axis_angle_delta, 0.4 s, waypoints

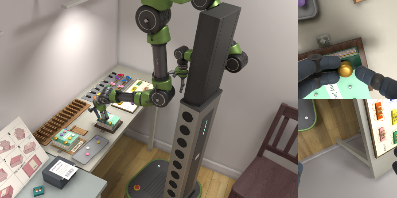R 189 -221 189, 41 0 -91, 91 0 41, 126, tips 0 -75 146, 12 74 147, -12 74 147. L 379 260 55, 0 0 -100, 99 -14 0, 18, tips 0 18 129, 12 -17 131, -12 -17 131. Base. Camera -586 1140 1179, 47 -66 -59, -78 -62 8

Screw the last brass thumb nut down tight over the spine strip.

right index: 0.0 0.0 0.0; middle: 0.0 0.0 0.0
left position: 0.0 0.0 0.0; gripper: 1.0; thumb: 0.0 -0.5 -0.2; index: 0.0 0.4 -0.2; middle: 0.0 0.4 -0.1
base: 0.0 0.0 0.0
